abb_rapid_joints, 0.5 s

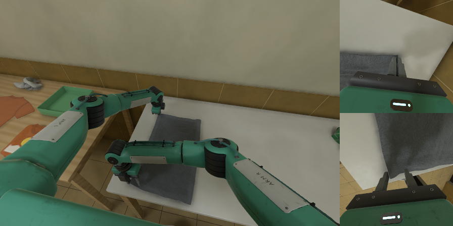R joints 58 -20 -103 69 72 -90 94, 344 229 832, -15 -19 -97, 2 -98 19, 45. L joints 69 20 -95 45 75 -55 123, 797 226 828, 26 0 -97, 97 1 26, 3. Torso joints 752. Base. Head 12 46. Camera 136 19 1544, 68 14 -72, 20 -98 0
T_ROB_R: MoveAbsJ [58.4,-20.2,-102.6,68.5,71.7,-89.7,93.5], vmax, fine, tool0;
T_ROB_R: g_MoveTo 45.3;
T_ROB_L: MoveAbsJ [69.3,19.7,-95.4,45.5,75.5,-54.7,122.6], vmax, fine, tool0;
T_ROB_L: g_MoveTo 2.8;
Set_torso [752.1];
Set_base [0.0,0.0,0.0];
Set_head [11.6,45.9];

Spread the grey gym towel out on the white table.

T_ROB_R: MoveAbsJ [59.3,-19.4,-101.7,70.4,72.1,-90.8,94.2], vmax, fine, tool0;
T_ROB_R: g_MoveTo 39.3;
T_ROB_L: MoveAbsJ [69.3,19.6,-95.4,45.4,75.5,-54.8,122.6], vmax, fine, tool0;
T_ROB_L: g_MoveTo 3.7;
Set_base [0.0,0.1,0.0];
Set_head [11.4,45.9];
